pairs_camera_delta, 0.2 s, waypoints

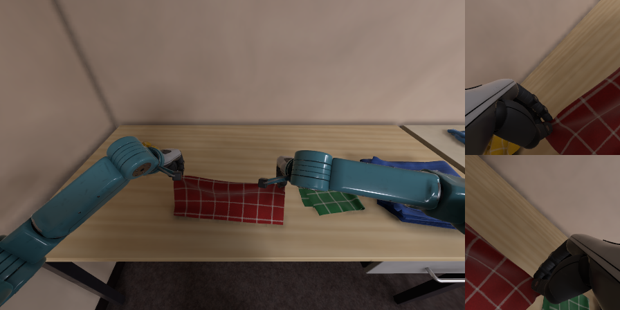R 147 88 547, 2 69 72, 11 -72 69, 0, tips 15 43 122, 18 56 125, 4 56 124. L -177 66 573, 2 69 72, -10 72 -69, 0, tips 15 -45 121, 22 -57 125, 4 -55 123. Base. Head 0 40. Camera 1342, 0 -77 -64

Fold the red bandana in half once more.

R: position x=+3 y=-1 z=+25 rotation rx=-0.1 ry=-0.2 rz=+0.2 thumb thumb_x=+3 thumb_y=+19 thumb_z=-8 index index_x=+2 index_y=-17 index_z=-7 middle middle_x=+0 middle_y=-7 middle_z=-3 | L: position x=+2 y=-3 z=+25 rotation rx=-0.5 ry=+0.0 rz=+0.0 thumb thumb_x=+3 thumb_y=-16 thumb_z=-8 index index_x=-2 index_y=+16 index_z=-7 middle middle_x=+1 middle_y=+4 middle_z=-2 | base forward=+0 left=+0 turn_left=+0.0
